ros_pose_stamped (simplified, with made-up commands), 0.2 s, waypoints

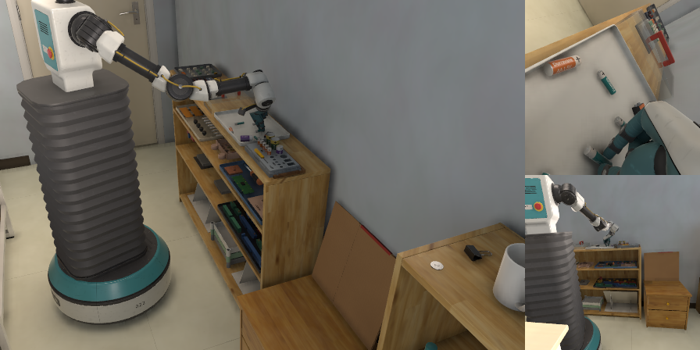R 554 -446 890, 33 -5 -94, 18 98 1, 0, tips 15 36 125, 16 57 126, 6 44 68, -10 41 61, -22 40 55. Base. Camera -646 -1823 1723, 57 65 -50, 76 -65 3
pose: {position: {x: 0.5536, y: -0.4458, z: 0.8899}, orientation: {x: 0.092, y: 0.981, z: -0.011, w: 0.169}}
gripper: {position: 0.0000}
thumb: {thumb_x: 0.0146, thumb_y: 0.0358, thumb_z: 0.1248}
index: {index_x: 0.0160, index_y: 0.0565, index_z: 0.1265}
middle: {middle_x: 0.0063, middle_y: 0.0436, middle_z: 0.0681}
ring: {ring_x: -0.0104, ring_y: 0.0412, ring_z: 0.0607}
little: {little_x: -0.0217, little_y: 0.0403, little_z: 0.0547}
base: {forward: 0.0000, left: 0.0000, turn_left: 0.000}

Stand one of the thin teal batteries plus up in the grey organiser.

pose: {position: {x: 0.5531, y: -0.4458, z: 0.8876}, orientation: {x: 0.092, y: 0.981, z: -0.011, w: 0.167}}
gripper: {position: 0.0086}
thumb: {thumb_x: 0.0146, thumb_y: 0.0278, thumb_z: 0.1248}
index: {index_x: 0.0150, index_y: 0.0665, index_z: 0.1255}
middle: {middle_x: 0.0063, middle_y: 0.0436, middle_z: 0.0701}
ring: {ring_x: -0.0101, ring_y: 0.0410, ring_z: 0.0610}
little: {little_x: -0.0212, little_y: 0.0402, little_z: 0.0550}
